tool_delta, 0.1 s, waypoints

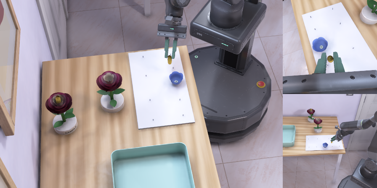R 56 1377 1259, -11 78 -62, -98 -1 18, 16. Camera 1477, -3 79 61, 100 4 0

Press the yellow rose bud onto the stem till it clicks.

R577562503500500500491
